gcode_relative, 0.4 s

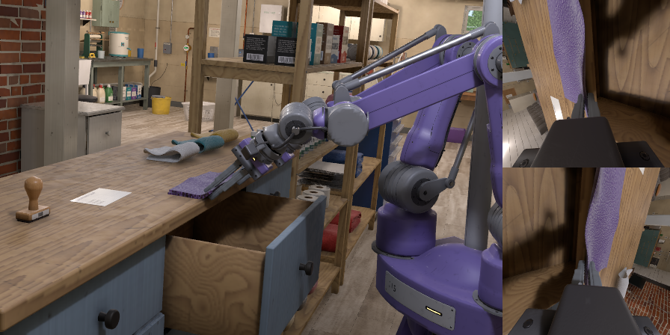R 377 -310 1043, 51 -51 -69, 49 -49 72, 7. L 505 -181 1045, 50 -50 -70, -49 50 -71, 6. Camera 1070 1073 1381, -45 -87 -20, -89 45 8

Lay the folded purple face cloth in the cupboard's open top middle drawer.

T1 G91 G1 X0.8 Y-1.0 Z3.9 A0.0 B0.0 C0.0 S0.0
T2 G91 G1 X1.2 Y-0.9 Z4.5 A0.0 B0.0 C0.0 S0.3
